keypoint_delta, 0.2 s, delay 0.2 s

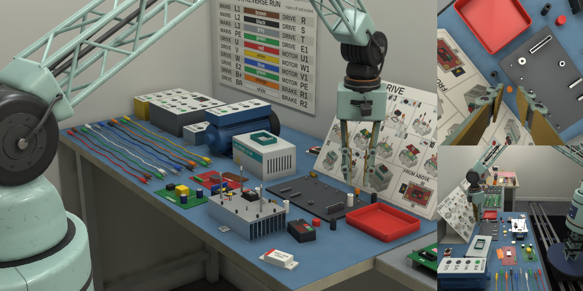R 343 673 1599, 0 100 0, -98 0 19, 30. Base. Camera 734, -1 34 94, 100 3 0

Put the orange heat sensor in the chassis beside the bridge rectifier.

R501524501495501500504501498
